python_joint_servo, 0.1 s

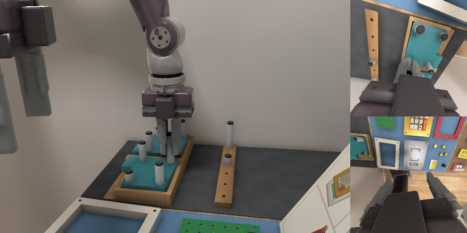R joints 6 0 35 125 0 20 -6, 306 -213 1087, 0 0 -100, 0 -100 0, 94. L joints -17 49 34 72 0 24 -86, 469 64 918, 0 0 -100, -98 21 0, 15. Torso joints 863. Camera 456 -548 1203, 4 94 -34, 100 -5 -3
right.servo_j([0.099, 0.008, 0.614, 2.174, 0.000, 0.347, -0.099])
right.gripper.move(0.094)
left.servo_j([-0.294, 0.860, 0.591, 1.262, 0.008, 0.425, -1.494])
left.gripper.move(0.015)
torso.move(0.863)

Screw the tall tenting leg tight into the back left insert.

right.servo_j([0.100, 0.008, 0.614, 2.174, 0.000, 0.347, -0.101])
left.servo_j([-0.298, 0.860, 0.594, 1.264, -0.002, 0.417, -1.977])
left.gripper.move(0.000)
